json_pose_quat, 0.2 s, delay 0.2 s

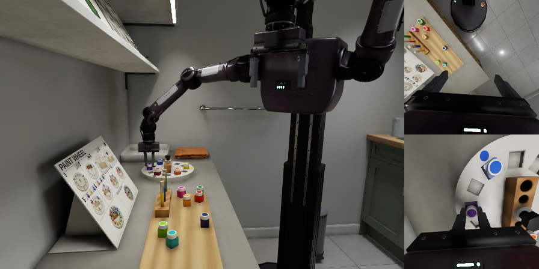R 244 -720 57, 1 0 -100, -71 71 0, 25. L 490 83 486, 0 0 -100, 0 100 0, 110. Base. Camera 1091 334 470, -77 -62 -18, -63 78 1
{"right": {"position": [0.244, -0.720, 0.057], "rotation": [0.004, -0.384, 0.923, 0.000], "gripper": 0.025}, "left": {"position": [0.490, 0.083, 0.486], "rotation": [0.000, 0.000, -1.000, -0.001], "gripper": 0.110}, "base": [0.000, 0.000, 0.000]}

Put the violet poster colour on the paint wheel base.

{"right": {"position": [0.245, -0.720, 0.055], "rotation": [0.000, -0.384, 0.923, 0.003], "gripper": 0.040}, "left": {"position": [0.490, 0.082, 0.486]}}
